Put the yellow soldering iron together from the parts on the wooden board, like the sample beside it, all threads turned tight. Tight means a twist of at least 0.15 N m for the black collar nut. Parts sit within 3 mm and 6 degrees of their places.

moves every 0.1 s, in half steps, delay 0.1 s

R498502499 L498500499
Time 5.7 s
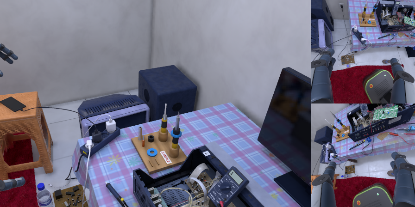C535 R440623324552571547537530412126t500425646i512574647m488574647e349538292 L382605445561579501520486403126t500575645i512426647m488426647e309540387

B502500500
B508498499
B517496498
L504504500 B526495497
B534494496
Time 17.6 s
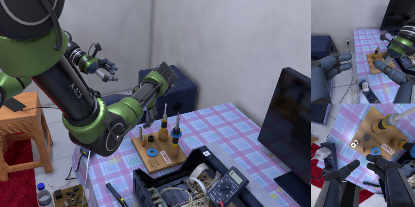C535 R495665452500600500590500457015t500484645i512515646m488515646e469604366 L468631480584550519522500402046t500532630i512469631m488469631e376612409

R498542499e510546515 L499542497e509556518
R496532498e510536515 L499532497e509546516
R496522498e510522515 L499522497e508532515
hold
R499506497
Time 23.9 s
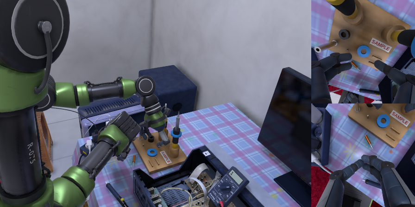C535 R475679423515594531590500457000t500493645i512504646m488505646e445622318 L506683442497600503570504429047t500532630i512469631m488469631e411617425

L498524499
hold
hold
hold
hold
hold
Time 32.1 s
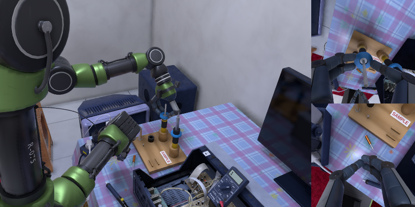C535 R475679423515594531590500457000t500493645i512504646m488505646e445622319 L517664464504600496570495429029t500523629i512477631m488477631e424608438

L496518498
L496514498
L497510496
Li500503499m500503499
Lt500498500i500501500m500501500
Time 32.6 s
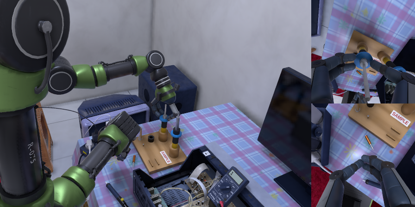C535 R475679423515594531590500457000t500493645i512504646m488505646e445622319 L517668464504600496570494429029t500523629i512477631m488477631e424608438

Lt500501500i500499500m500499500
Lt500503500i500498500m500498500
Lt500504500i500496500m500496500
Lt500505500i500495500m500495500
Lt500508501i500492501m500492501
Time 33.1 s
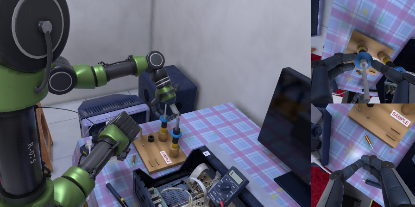C535 R475679423514594530590500457000t500493645i512504646m488505646e445622319 L517668464504600496570495429035t500526629i512474631m488475631e424608438

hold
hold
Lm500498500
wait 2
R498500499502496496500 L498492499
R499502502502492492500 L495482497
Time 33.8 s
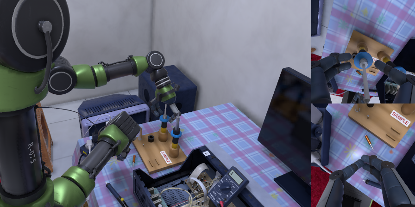C535 R475679423515594531590500457000t500493645i512504646m488505646e445622319 L517668464504600496570494429049t500533630i512468632m488467631e424608438

R499504502502484483500t500497500i500503500m500503500 L488466489
R501504503503476477500t500492500i500509500m500509500 L475452478
R501506503502470471500t500489500i500513500m500513500 L460442468501502498500
R503506504503466468500t500491501 L446440460502502496500
R502506505502464467500 L437446474507506490500
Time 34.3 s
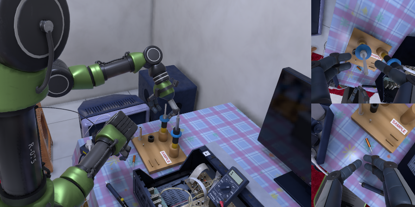C535 R476680423520592534594492466004t500488645i512509646m488509646e445622318 L515662462504600496570494429049t500533630i512467632m488467631e421611436

R503506506502462467500 L435454495512510481500
R503506506501462469500t500499500 L435464520517516473500
R503506506501462469500 L436472536520518466500
R504506505500460470500 L436476548522520462500
R504506505500460470500 L437478550522520462500
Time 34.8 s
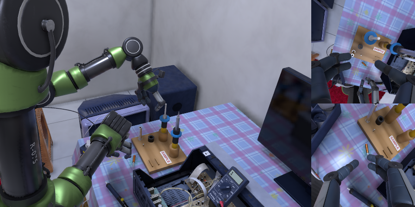C535 R477681425531585543595469493019t500481646i512518646m488518646e446622317 L502651461518598504564491423049t500533630i512467632m488467631e406618430

R504506505500460470500 L438478553523522460500
R504506505499460472500 L440478554525522461500
R504508505497458471500 L440478554525522461500
R504506505496458473500 L440478554525520461500
R504506505496458473500 L438480553523520460500
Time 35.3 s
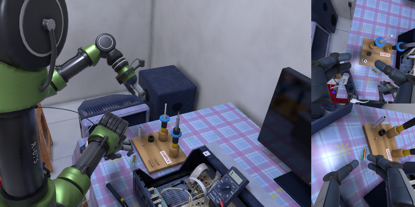C535 R478681426534579551586452516020t500481646i512518646m488518646e447622317 L491647471543589514550489414049t500533630i512467632m488467631e391622425

R504506505495458475500 L437480555523520460500
R505506503495458475500 L439480556523520460500
R507506504493458476500 L440480554525520461500
R507506504493458476500 L442480553525520461500
R506506506492458477500 L444482550523518465500
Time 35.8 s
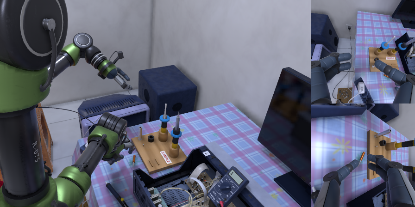C535 R479682428532574559567438541020t500481646i512518646m488518646e447622318 L480642483568571519534492406049t500533630i512467632m488467631e383623420

R506506506492456477500 L456486540518516471500
R506504506491456479500 L467488528514510478500
R506506506488456480500 L480494517
R506506506488458480500
R506506506488458480500 L497500501501502498500
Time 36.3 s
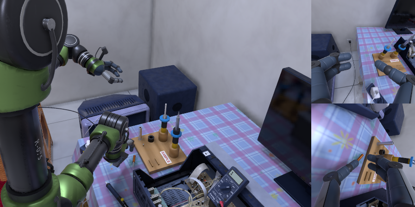C535 R481683429523573564538433564020t500481646i512518646m488518646e448622321 L470638492584551519522500403049t500533630i512467632m488467631e381623420

R508504506488456480500
R508504506485456481500
R506504506484456483500
R506504506482456483500
R506504506482458483500
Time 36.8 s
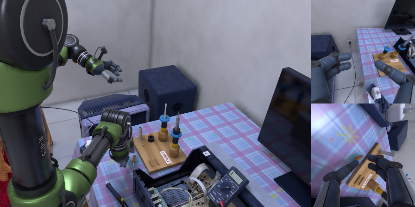C535 R482684431514577562507436577020t500481646i512518646m488518646e449623326 L470638492585550518521500402049t500533630i512467632m488467631e381623421

R508504506482458483500
R507504508481458485500
R507506508481458485500
R507504508480458487500
R506506506478458486500
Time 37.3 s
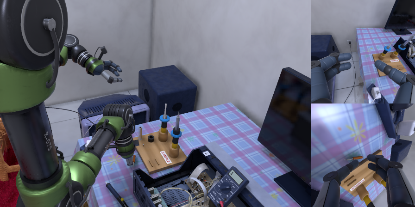C535 R484685432505584555476448582020t500481646i512518646m488518646e451623332 L470638492585550518521500402049t500533630i512467632m488467631e381623421

R507504508477458488500
R507504508475458487500
R507502508475458487500
R505504507474460489500
R507504508474460489500
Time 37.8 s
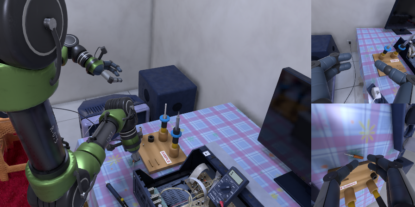C535 R485686434498591542450463578020t500481646i512518646m488518646e453623340 L470638492585550518521500402049t500533630i512467632m488467631e381623421

R507504508472462490500
R507504508470462489500
R506504510469462490500
R504504509469462490500
R504504509470464493500
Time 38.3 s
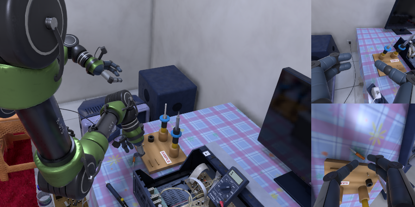C535 R487687435497598521426484565020t500481646i512518646m488518646e455621350 L470638492585550518521500402049t500533630i512467632m488467631e381623421

R504504509472468492500
R503502506480478494500
R502502501488488496500
hold
hold
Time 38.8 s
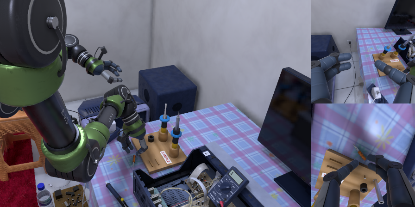C535 R488687437499600503414497550020t500481646i512518646m488518646e456619358 L470638492585550518521500402049t500533630i512467632m488467631e381623421

hold
R500502500498496499500
R500502500494494499500
R500502500494494499500
hold
